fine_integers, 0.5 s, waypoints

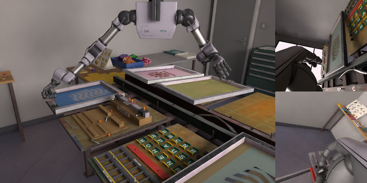R 289 -761 35, 1 3 -100, -14 -99 -3, 10, tips 15 29 108, 22 63 109, 5 44 65, -12 42 58, -28 39 52. L 427 413 282, 42 53 -74, -90 36 -26, 96, tips 15 12 123, 26 -105 124, 5 -106 125, -16 -106 122, -40 -102 103. Base. Camera 1685 23 668, -93 -9 -36, -9 100 0
28935,-76105,3500,-31053,2196,-91,972,1530,2876,10811,2233,6291,10947,500,4404,6470,-1163,4172,5761,-2751,3917,5222,42686,41334,28197,-14441,19322,2358,9600,1503,1199,12309,2592,-10543,12443,500,-10620,12530,-1612,-10633,12168,-3973,-10203,10318,0,0,0

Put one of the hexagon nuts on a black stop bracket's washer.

29195,-73716,8879,-31265,42,6,1013,1539,2819,10814,2192,6360,10953,500,4404,7070,-1160,4048,6409,-2745,3794,5770,42686,41333,28198,-14442,19322,2357,9600,1500,1195,12309,2592,-10540,12444,500,-10617,12531,-1612,-10633,12168,-3972,-10201,10319,-2,-10,0
